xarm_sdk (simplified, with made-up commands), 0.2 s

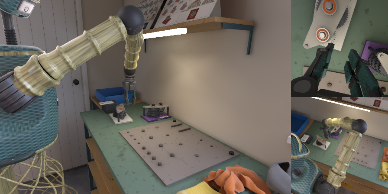R 652 130 147, -1 1 -100, 100 -3 -1, 35. Base. Camera 236 -998 499, 42 87 -26, 90 -43 0
arm.set_servo_cartesian([651.9, 130.2, 146.9, -179.3, -0.7, 88.4])
arm.set_gripper_position(269)
base.move(0.0, 0.0, 0.0)

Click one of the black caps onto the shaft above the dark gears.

arm.set_servo_cartesian([696.1, 103.5, 146.1, -179.4, -0.6, 88.4])
